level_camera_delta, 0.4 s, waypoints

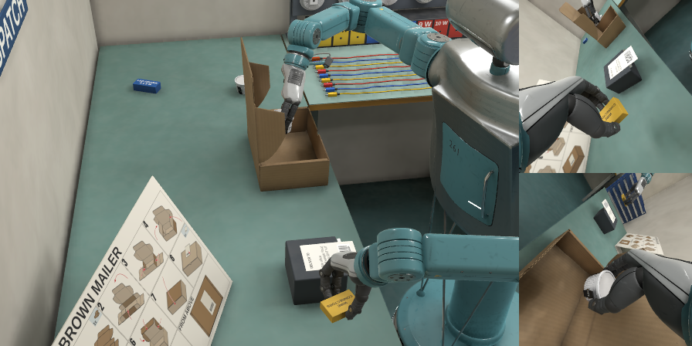R 49 848 1382, -33 94 3, -7 1 -100, 60, tips 16 13 125, 21 95 127, 4 81 126. L 137 849 767, -16 98 -8, 46 0 -89, 36, tips 16 -21 125, 21 -71 125, 4 -71 125. Base. Camera 1753, -1 59 81, 100 1 0

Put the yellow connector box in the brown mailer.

R483515492500500501485t500512499i500499500m501493498 L500500500500500500485t501489498i500508498m500504499 B500500500
